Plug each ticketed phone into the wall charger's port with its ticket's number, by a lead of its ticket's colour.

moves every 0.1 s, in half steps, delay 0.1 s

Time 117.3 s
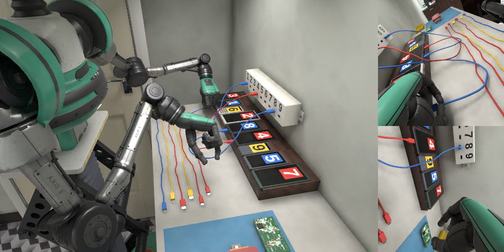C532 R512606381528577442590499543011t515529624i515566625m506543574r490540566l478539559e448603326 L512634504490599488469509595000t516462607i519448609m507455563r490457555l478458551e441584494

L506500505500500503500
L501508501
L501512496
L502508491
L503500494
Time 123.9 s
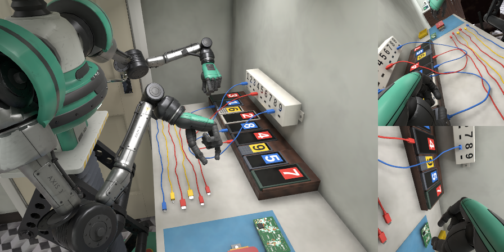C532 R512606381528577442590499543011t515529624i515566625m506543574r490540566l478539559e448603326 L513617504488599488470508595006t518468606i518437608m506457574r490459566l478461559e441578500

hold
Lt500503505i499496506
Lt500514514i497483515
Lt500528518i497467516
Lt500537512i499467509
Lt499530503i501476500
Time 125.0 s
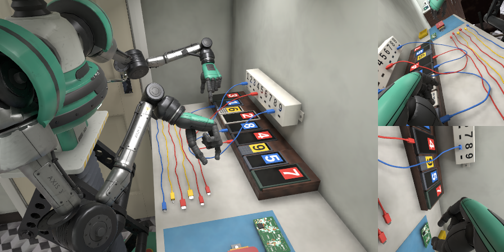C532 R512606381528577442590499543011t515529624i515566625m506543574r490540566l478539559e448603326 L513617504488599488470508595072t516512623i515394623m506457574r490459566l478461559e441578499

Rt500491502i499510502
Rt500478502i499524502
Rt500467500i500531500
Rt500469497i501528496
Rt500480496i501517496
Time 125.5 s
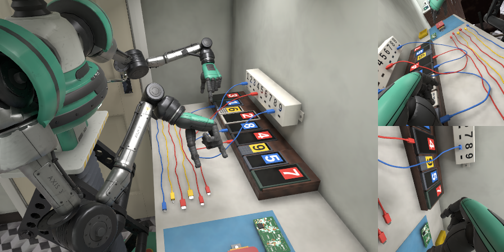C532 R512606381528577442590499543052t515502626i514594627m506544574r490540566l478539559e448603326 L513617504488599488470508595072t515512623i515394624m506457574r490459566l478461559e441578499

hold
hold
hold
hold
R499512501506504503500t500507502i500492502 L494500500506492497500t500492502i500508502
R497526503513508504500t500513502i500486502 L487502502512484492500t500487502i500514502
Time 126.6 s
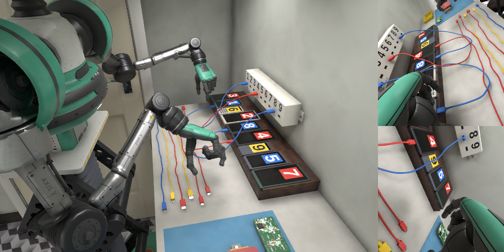C532 R511617382517587454595498531042t515507621i515584618m506544574r490540566l478539559e441605327 L509618506498600503453496588043t515494625i515414625m506457574r490459566l478461559e425581501

R496552504526516507500t501512491i501490496 L479506505522474488500t500490500i500512500
R497542506520514505500t501511496i501491499e491500489 L479506505522474488500t500491500i500511500
R499530504514510505500t501510499i501489500e509496481 L479506505524474489500t500491500i500506500
R500516500t501508500i501495500e509496484 L479506508524474489500t500497500
R500506500503502500500t501506500i501495500e504498493 L480506506524474489500t501494498i501509498m500500499r500500499l501500499
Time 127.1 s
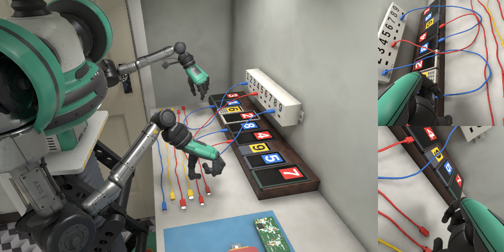C532 R510630385506595470598499518016t517524606i517567608m506544574r490540566l478539559e436605326 L504620509505597525432486572019t515478625i515432626m506457574r490459566l478461559e409585496

Rt500505500 L480508506522474488500t500498500i500503500m500499500r500501500l501500500
R500498500500500500500t500498499i501494498m500500499r500500499 L480506506522472488500t500496499i500504499
Ri500499500m499500500r499500500 L480506506524472489500t501487497i502510497m500500498r500500498l500500499
Rt500501500 L480508506524474489500t500498500i500498500m500500501r499500500l500500501
Rt500507498i500495498m500500499r500500499l501500499 L480508506524474489500t500495499i500504499m500501500r500500499l500500499
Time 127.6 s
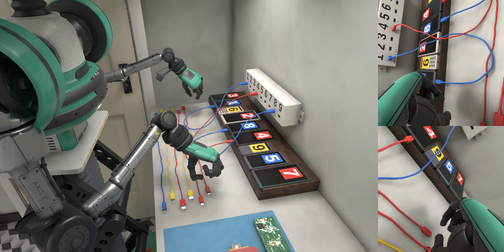C532 R510630385506596471599499517009t518528606i519560607m506544574r490540566l478539559e437605325 L499622512507589546414481548008t515470623i516439624m506456573r490460565l479461559e396589488

Rt500501500i500501500m501500500r501500500l501500500 L480508506524474489500t499505502i498493502m500500502r500500501l500500501
Rt500501500 L482508508524474489500r500500501
Rt500499501m500500501r500500501 L482508508524474489500
L482506508524472489500
L482508508524472489500t500501500i500499500
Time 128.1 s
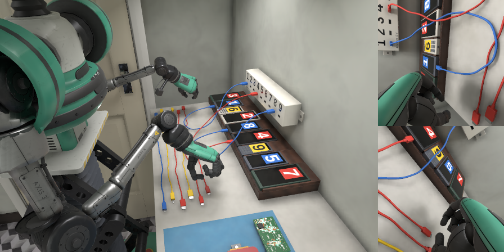C532 R510630385506596471599499517006t518532606i518562607m507543574r491540566l479539559e437605325 L494623514502576565404484523010t515471624i515436625m506456575r490460566l479461560e389594475

L483508509524474489500
L483508509524474489500e494512451
L483508509524474489500e494506465
L483508509524474489500e496504475
L486506506519478491500e498502487
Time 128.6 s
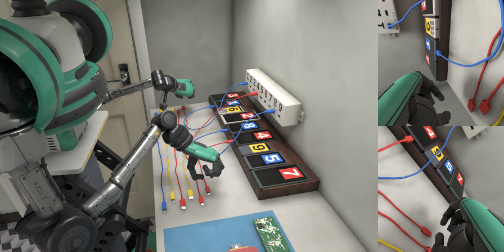C532 R510630384506596471599499517006t518532606i518562607m506543574r490540566l479539559e437605325 L489625517492562578400492496011t515471624i515435625m506456575r490460566l479461560e387598461

L490504505517484494500e497500500
L494502503e499498504
R500500500 L496500502503496500500e500498503
hold
L500500500
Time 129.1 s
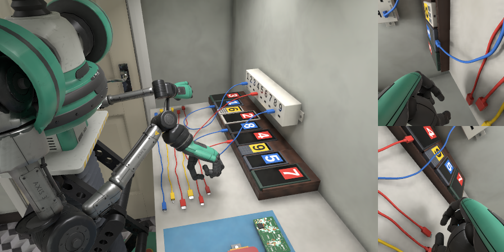C532 R510630385506596471599499517006t518532606i518562607m506543574r490540566l479539559e437605325 L486626518485553583402499483011t515471624i515435625m506456575r490460566l479461560e386598460

R500502500501500501500 L501504501
R499508501509500502500 L503522500e499498510
R499516504517498502500 L503540500e502500510
R500524508526498505500 L501550501e503500511
R500528508530498506500 L503552500e506502508
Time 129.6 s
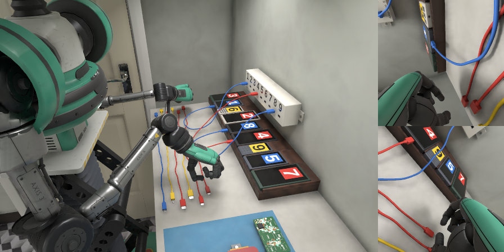C532 R510632385505597477598499518006t518532606i518562607m506543574r490540566l479539559e435605323 L486630519484553584402499482011t515471624i515435625m506456575r490460566l479461560e387597462

R500530508530498506500 L503542500e507502501
R500530506526500505500 L500532500e504502496
R499528504516500504500 L496518499e498500496
R496524502 L493510499e496498496
R496516499 L493504499e496498499
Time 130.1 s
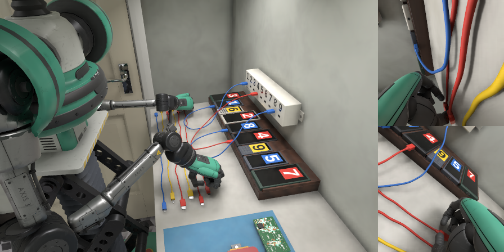C532 R510640388500600500598500519006t518532606i518562607m506543574r490540566l479539559e430605319 L486640519484553584402499482011t514471624i515435625m506456575r490460566l479461560e388598462

R496512499
Lt502501500
R497502500
R497502500500500500500i499500501
Li500501500
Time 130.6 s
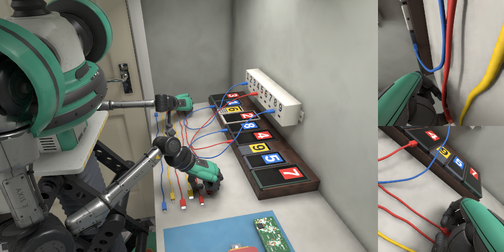C532 R509643388501600501598499519006t518532606i518562607m506543574r490540566l479539559e429604318 L486640519485553584402499483011t514471624i515434625m506456575r490460566l479461560e387598462

Rt500502501i500498501 Lt502501501
Rt500504500i501495500 Lt503501501
Rt500504500 Li501502500
Rt500504500i500495500
Ri500495500
Lt503502500
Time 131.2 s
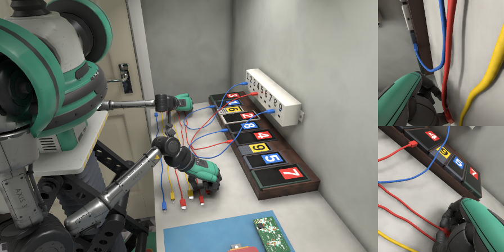C532 R509643388501600501598499518000t518535606i519557607m506543574r490540566l479539559e429604318 L486640519485553584402499483011t514471625i515434626m506456575r490460566l479461560e387598462

Rt500502500i501495500
Rt500498500i500499500
Rt501504497i501495497m500500499r500500498l500500499 Li500502499
Rt501511494i502490494m500500497r500500497l500500497
Rt502514492i503487492
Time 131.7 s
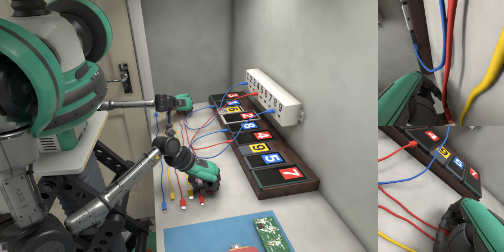C532 R509643388501600501598499518000t518536606i519553607m506543574r490540566l479539559e429604318 L486640519485552584402499483011t515472624i515435626m506456575r490460566l479461560e387598462

Rm500500497r500500497l500500497
Rt501510495i502490494m500500497r500500497
Rt501507497i502493496m500500497r500500497l500501498
Rt500504499i501495498m500500497r500501497l500501498 Lt504502501
Rt500502499i499497498r500501499l500501499 Li500500501
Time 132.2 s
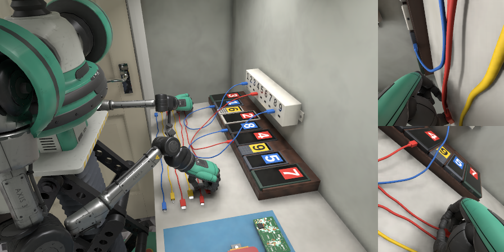C532 R509643388501600501598499518000t518538605i520552607m506543569r490540561l479540555e429604318 L486640519485553584402499483011t515472624i515436625m506456575r490460566l479461560e387598462

Rt500503499i498497499m500501500l500500501
L499482501i500499500
Rm500500502r500500502 L499454501
L501432501t501500500
L501430501t498499499
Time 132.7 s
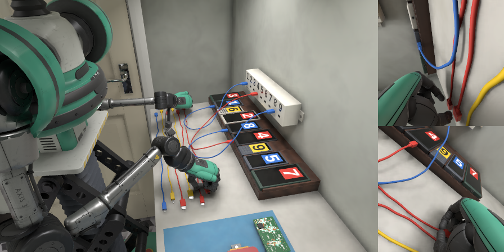C532 R509643388501600501598499519000t517537606i519552608m507544568r490541560l478540555e429604318 L485638519484553584402499482012t518473625i515436625m506456575r490460566l479461560e386597462

L500450500t497499499
L500478500
hold
hold
L504522501
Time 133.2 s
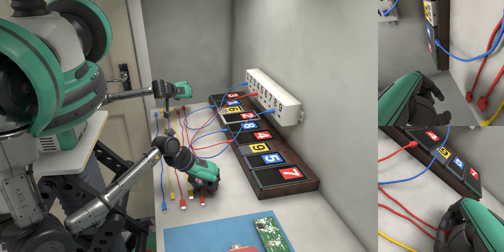C532 R509643388501600501598499519000t517537606i519552608m507544569r490541562l478540555e429604318 L486626519485553583402499482011t515472624i515435625m506456575r490460566l479461560e385596464

L506544500500502500500
L506554500500504500500
L506552500500504500500
L503542500
L501532499
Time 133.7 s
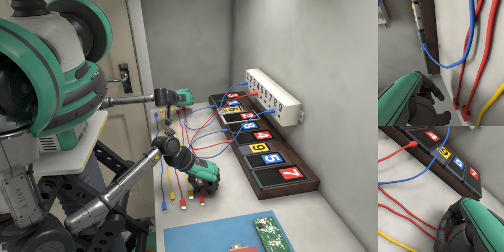C532 R509643388501600501598499519000t517537606i519552608m507544569r490541562l478540555e429604318 L487636519486553584401499484011t515472624i515435625m506456575r490460566l479461560e387597463

L497520497
L494510497
L494504500e493496507
Lt501497499i501503499m500500499
Lt501492498i501509498m500500497r500499498l500500498
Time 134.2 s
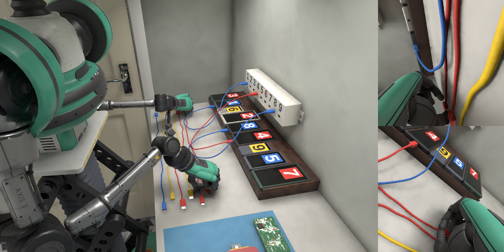C532 R509643388501600501598499519000t517537606i519552608m507544569r490541562l478540555e429604318 L486640519487553584401499485012t514472624i515434625m506456575r490460566l479461560e387597462

Lt502487497i502514496r500500497
Lt502483495i503518494m500500497r500500497l501500497
Lt503481493i504520492m500500497r500500497
Lm500500497r500500497l501499498
Lt502481493i503521492m500500497r500500497l500500498
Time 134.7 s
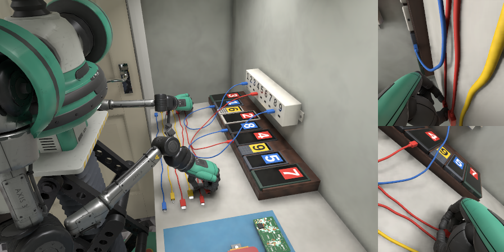C532 R509643388501600501598499519000t517537606i519552608m507544569r490541562l478540555e429605318 L486640519487553584401499485002t515465622i516439624m506456571r490460563l479461557e387597462

Lt502482493m500500497r500500497l500500498
Lt502481493i503522491m500500497l500500498
Lm500500497r500499497l500499498
R500500500 L497500500
R499486499 L499486499m500500497l500499498
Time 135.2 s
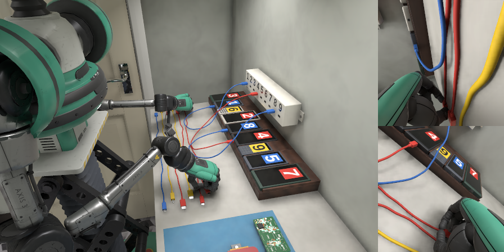C532 R509643388501600501598499519000t517537606i519552608m507544569r490541562l478540555e429605318 L486640519487553584401499485002t515465623i515440624m507456566r490460559l479460553e386597462

R499468499500500500500 L499468499
R493448499500498500500t501504498i501495497l501499501 L496446496501502501500t502487496i503514495m500499498r500499499
R483434501500494500500t501505498 L486432492500502506500t501494499i501508498l500499499
R469434501500484500500i501494496r500500499 L470432488498506517500t501494498
R459442503499472499500t501506497m500500499l500501499 L463440484497512527500t501491497i501509497r499499499
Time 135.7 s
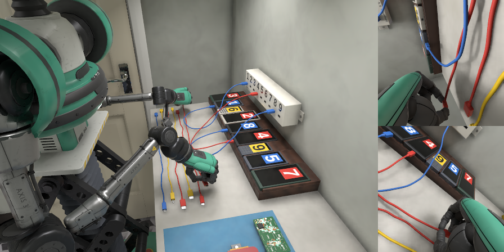C532 R507633388501600501598499521000t517538606i519552608m507544569r490541562l479540556e429605318 L485630518486552584401497486003t515466623i516440624m507455563r490458557l478459551e384595464

R467452513497466497500 L488446478497520527500t502488496i502512496
R481460526496464496500t501507496i502492495r499501499 L524448471497528524500t502486495i503514495
R497466535493462496500 L561448469496534519500t502484494i503516494r500499500
R507470542493462493500t501508496i501491495m500501498r500501498l500500499 L584450468495536514500t502481493i503519492
R513474548493462493500t501509495i499491494 L592452468495536512500t502480492i503521491
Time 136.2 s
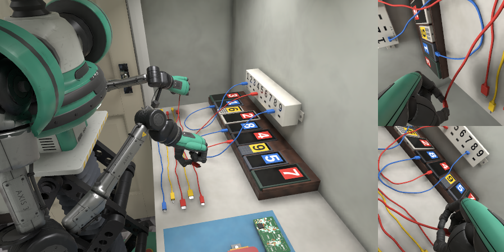C532 R500620393505600498587497549000t518538606i522552608m507544568r490541561l479541555e434603315 L486615511493552585403476506003t515465623i517440625m507455563r490457556l478458551e384590476

R515476546493464493500t501510495l500500498 L592452468496538510500
R515478546494464492500t501511494i499490493m500500499r500500499 L587454468495538506500t503478492i504522491
R515484546494462492500m500500499r500500499 L578458469494538503500t503479492
R513486548493462493500t502512494i502488492m500500498l500501499 L568464470494538500500
R513488548493464493500 L561468472493540496500
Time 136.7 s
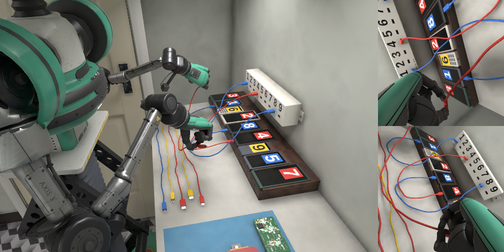C532 R504614405514599493565496576000t517538606i520552608m507544566r490542559l478541553e448602320 L511603502517555581413469539001t513464623i522441625m507455563r490457556l478458551e405590491

R515490546494464492500t502514493i502487491r499501498 L551474474491540495500t508480492i497521490
R513492545494464492500 L542480476491538492500
R510494536495470493500t503515492i503486490m500500499l500500499 L534486477491536492500t510479492
R508496529497476494500 L529488478490536490500i504520492
R505498515499486499500 L523490481490536488500
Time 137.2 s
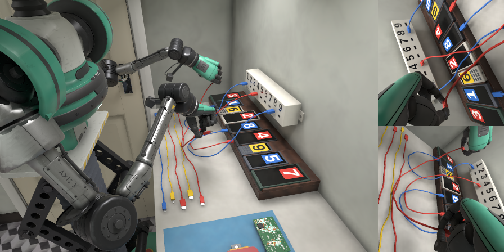C532 R508612417523597492538499593000t517539606i519552609m507544564r489543557l478542552e459598327 L525597495545559567432475569003t517466623i516441624m507455563r490457556l478458551e410584498

L519494482490538488500t501477491
L516498482490536488500i501522490
L516500482490536488500
L521502484491536489500t502482493i500519492e505480515
R500500500 L529506486491536489500t502485494i499517493e519488512
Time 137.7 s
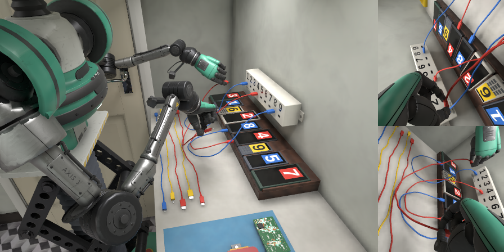C532 R509612419524597493532499595000t517539606i519552609m507544563r489543556l478541551e461597328 L531596488570558541457489589002t517465623i519440625m507455563r490457556l478458551e408578503

L542512490491534489500t502492498i498510497r500500499e538500506
L555520494491528492500i500508497
L558522499494518495500
L550522502497510497500t501488496i502511496
L528512502t500486495i502514495
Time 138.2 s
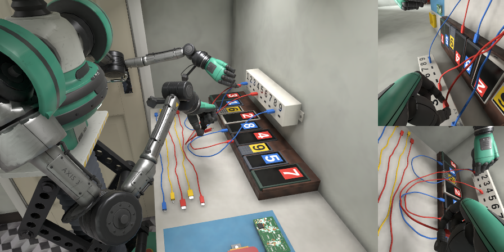C532 R509612419524597493532499595000t517539606i519552609m507544563r489543556l478541551e461597328 L544599486582554517481498598004t518466624i516440625m507455562r490457555l478458551e419578504

L508502500t500488496i502512496
Lt499491497i501509497
L497500500
hold
Lt500491497
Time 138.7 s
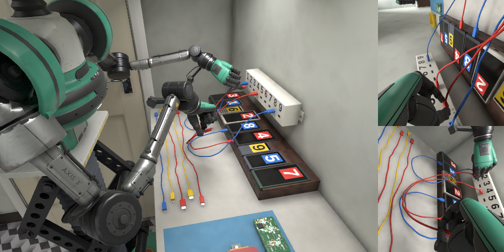C532 R509612419524597493532499595000t517539606i519552609m507544563r489543556l478541551e461597328 L547601486583554515483499598004t517466624i516440625m507455562r490457555l478458551e422580502

Lt500493498i501507498
Lt500494498i501506498
Lt499495499
Li501505499m500500501r500500501
Lt499495499l501501501
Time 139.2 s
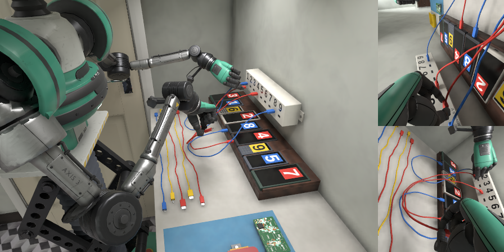C532 R509612419524597493532499595000t517539606i519552609m507544563r489543556l478541551e461597328 L547601486583554515483499598004t517466624i516439625m507455562r490457555l478458551e422580502

Li501504499
Lt500496499i500505499m500500501r500500501
Lm500500502l500500501
Lt500495499i500506499r500501501
hold
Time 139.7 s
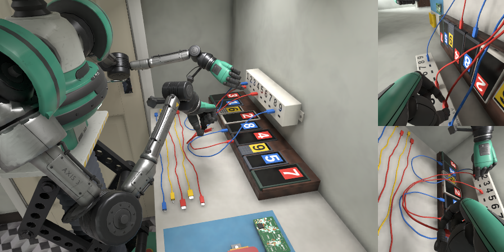C532 R509612419524597493532499595000t517539606i519552609m507544563r489543556l478541551e461597328 L547601486583554515483499598004t516466624i515439625m507455564r490457557l478459552e422580502

Lr500500501
L508500500497500503500i501506498l501500501
L517500499496500507500
L517496499
L508494500
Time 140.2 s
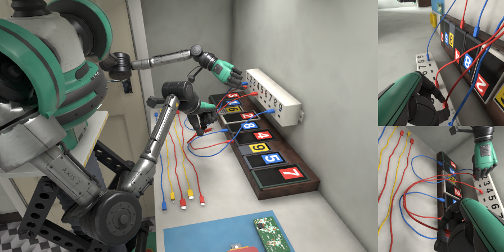C532 R509612419524597493532499595000t517539606i519552609m507544563r489543556l478541551e461597328 L549601486581556515483500598004t515467624i516440625m507455565r490458558l479459553e425580502

L502496504
L499498507
L500500506
L503504503
L503504497
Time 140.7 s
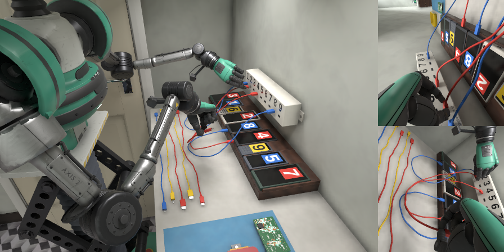C532 R509612419524597493532499595000t517539606i519552609m507544563r489543556l478541551e461597328 L550601487581557514483500598004t515467624i516440625m507455565r490458558l479459553e426579502

L503500494t500493498m500501501
L504498496t500492497i501507498
L504496498t500494498i501505499
L503496500499502501500t500494498
L504498501t500493498i501508498m500499499l500500499
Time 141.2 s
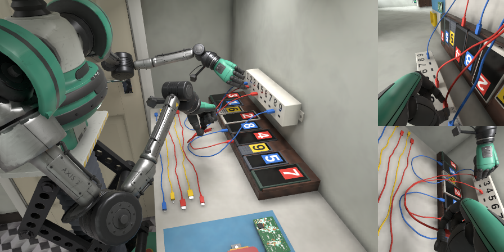C532 R509612419524597493532499595000t517539606i519552609m507544563r489543556l478541551e461597328 L550601486581557515482500598003t516466624i516439625m507456566r490458558l479459553e427579502

L506502503500502500500t500492498i501509497m500499498r500500499
L506502503500504500500t499491498i501511497r500500498
L507502504500504500500t500490497i502512496m500500498l500500499
L509502505t500488496i502512496r499499498
L507502504500502500500
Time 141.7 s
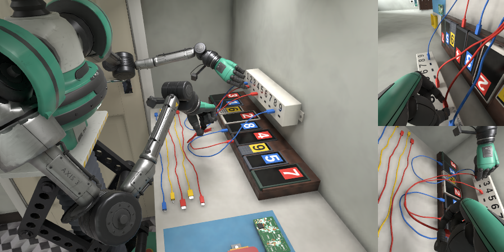C532 R509612419524597493532499595000t517539606i519552609m507544563r489543556l478541551e461597328 L551601486581558512485500599003t516466624i516440625m507455564r490458557l478459552e428579502

Ll500499499
hold
hold
Lt499487496i502516495
Lt500479492i504523490
L507502504t500477491i504525489
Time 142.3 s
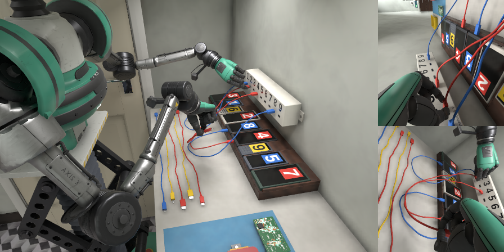C532 R509612419524597493532499595000t517539606i519552609m507544563r489543556l478541551e461597328 L551601486581558511486500599003t516465624i516439625m507455563r489457556l478458551e429579502

L509502505501502499500i504525489
L510502504
L513502501
L514502502500500500500
L516502504t501477490
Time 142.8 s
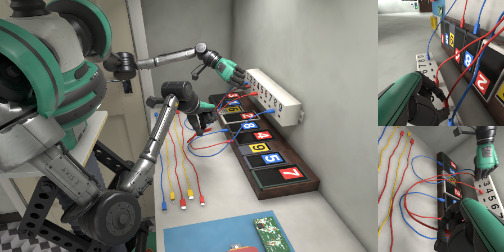C532 R509612419524597493532499595000t517539606i519552609m507544563r489543556l478541551e461597328 L551601487581557510487500599002t516465624i519440625m507455563r489457556l478458551e429580502

hold
L514502505
hold
hold
Lt502473488i502528486
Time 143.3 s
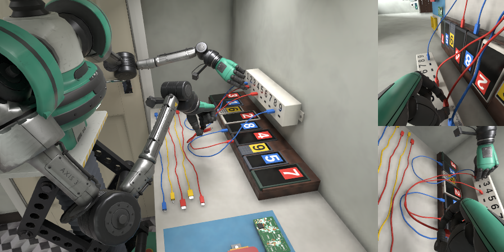C532 R508611419524597493532499595000t517539606i519552609m507544563r489543556l478541551e461597328 L551601487581558510488500599002t517464623i519440625m507455563r489457556l478458551e430580501

L516502504t503469485i503533483
L517502505t503468484i504534482
L519504506
L520502508
L522502509
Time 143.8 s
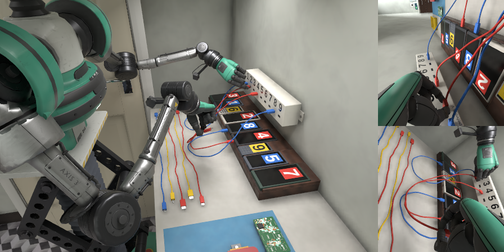C532 R508611419524597493532499595000t517539606i519552609m507544563r489543556l478541551e461597328 L552601487581558510488500599001t517464623i516440625m507455563r489457556l478458551e431580501

L519504506
L520504508
L523504508
L524504509
hold
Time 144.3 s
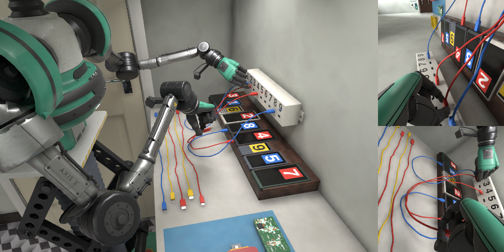C532 R508611419524597493532499595000t517539606i519552609m507544563r489543556l478541551e461597328 L553601487581558510488500599001t518464623i516440625m507455563r489457556l478458551e432580501

L520506508
L514504505
L510504504
L510504504
hold
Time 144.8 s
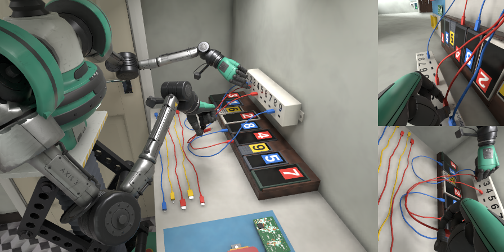C532 R509612419524597493532499595000t517539606i519552609m507544563r489543556l478541551e461597328 L553601487581558510488500599001t518464623i516440625m507455563r489457556l478458551e432580501

hold
L504502501500500500500
hold
hold
hold
hold
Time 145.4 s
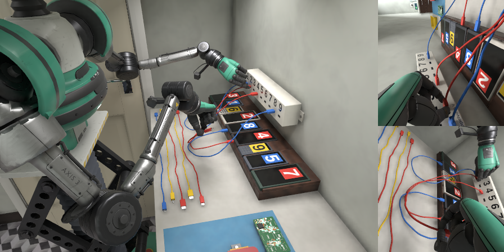C532 R509612419524597493532499595000t517539606i519552609m507544563r489543556l478541551e461597328 L553601487581558510488500599001t518464623i516440625m507455563r489457556l478458551e432580501

L501500499500500500500
hold
hold
L501500501
hold
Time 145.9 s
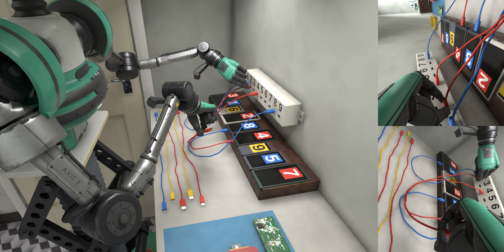C532 R509612419524597493532499595000t517539606i519552609m507544563r489543556l478541551e461597328 L553601487581558510488500599001t518464623i516440625m507456563r489457556l478458551e431580501

L501500499
hold
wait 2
Lt501478491i504523490
Lt500495498i501506498
Lt500501500i500499500
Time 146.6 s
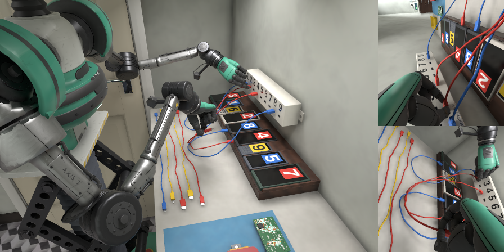C532 R509612419524597493532499595000t517539606i519552609m507544563r489543556l478541551e461597328 L553601487581558510488500599002t518464623i516440625m507456563r489457556l478458551e431580501

L500500500t500501500i500499500
Lt500501500i500498500
Lt500502500i500498500
Lt500503500i500497500
Li500498500
Lt500503500i500499500
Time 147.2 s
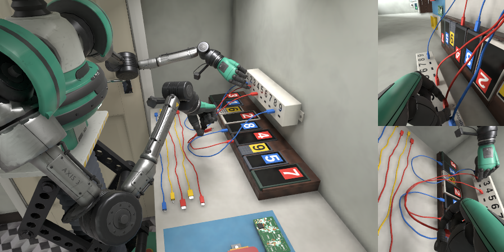C532 R509612419524597493532499595000t517539606i519552609m507544563r489543556l478541551e461597328 L553601487581558510488500599007t518467623i516436626m507455563r489457556l478458551e431580501

hold
L499494501t500503500
L494480500
L486464498500498500500
L463454493500494500500t499501501m500501505r500501502l500501501
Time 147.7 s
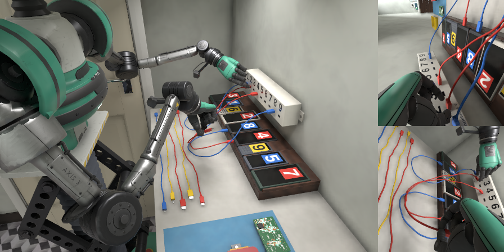C532 R509612419524597493532499595000t517539606i519552609m507544563r489543556l478541551e461597328 L552598487581558510488500599011t517471623i516435626m507455563r489457556l478458551e431579502

L450454489500488500500m500502507r500502506l501503503
L461470492497476500500t498500501i499500500m500501507r500501504l501502506
L480488495496468499500m500500503r501503504l501501504
L493498499496464499500t499500500m499500502r501502504
L499502499494464500500m499500502l500500502
